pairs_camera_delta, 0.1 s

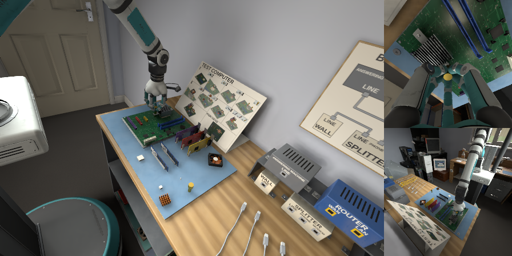R -181 -102 884, -17 77 62, -79 27 -55, 14, tips 0 -15 146, 14 -4 146, 8 12 146, -9 12 146, -14 -4 147. Base. Camera 581, 17 -76 -62

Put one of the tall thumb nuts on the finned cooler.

position x=+0 y=+1 z=+0 rotation rx=-1.6 ry=+9.3 rz=+7.4 grip=-13 thumb thumb_x=+0 thumb_y=+12 thumb_z=-7 index index_x=-18 index_y=+5 index_z=-12 middle middle_x=-11 middle_y=-15 middle_z=-11 ring ring_x=+11 ring_y=-14 ring_z=-11 little little_x=+20 little_y=+6 little_z=-13 | base forward=+0 left=+0 turn_left=+0.0
